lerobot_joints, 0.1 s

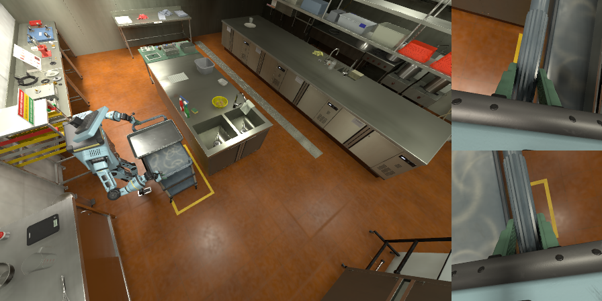R joints -8 55 16 108 54 -64 6, 409 -524 932, 57 0 -82, 0 -100 0, 33. L joints 8 60 -16 126 35 -69 42, 411 362 937, 58 -1 -81, 0 -100 1, 33. Torso joints 519. Base. Camera 498 -1348 2506, 36 41 -84, 83 -55 8
{"right_j1.pos": -7.7, "right_j2.pos": 55.1, "right_j3.pos": 16.2, "right_j4.pos": 107.6, "right_j5.pos": 54.0, "right_j6.pos": -64.1, "right_j7.pos": 6.2, "right_grip.pos": 30, "left_j1.pos": 8.0, "left_j2.pos": 59.9, "left_j3.pos": -16.1, "left_j4.pos": 126.1, "left_j5.pos": 34.6, "left_j6.pos": -68.8, "left_j7.pos": 41.9, "left_grip.pos": 30, "t1.pos": 518.7, "forward.pos": 0.0, "left.pos": 0.0, "turn_left.pos": 0.0}

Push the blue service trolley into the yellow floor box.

{"right_j1.pos": -3.5, "right_j2.pos": 55.7, "right_j3.pos": 12.8, "right_j4.pos": 104.5, "right_j5.pos": 54.4, "right_j6.pos": -63.8, "right_j7.pos": 5.5, "right_grip.pos": 0, "left_j1.pos": 12.2, "left_j2.pos": 57.4, "left_j3.pos": -18.4, "left_j4.pos": 123.9, "left_j5.pos": 34.4, "left_j6.pos": -70.5, "left_j7.pos": 40.5, "left_grip.pos": 0, "t1.pos": 518.7, "forward.pos": 0.0, "left.pos": 0.3, "turn_left.pos": 0.1}
